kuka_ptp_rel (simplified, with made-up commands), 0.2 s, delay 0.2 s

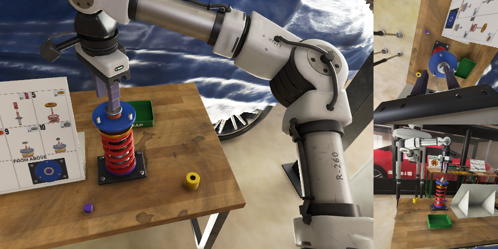R joints 31 110 -83 85 110 -98 125, 768 135 1057, 0 1 -100, 93 37 0, 38. Torso joints 607. Camera 321 185 1446, 60 -34 -73, -40 -91 10

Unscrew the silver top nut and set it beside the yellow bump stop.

PTP_REL {A1 0.20, A2 -1.43, A3 -0.72, A4 0.79, A5 -1.27, A6 1.09, A7 0.19}
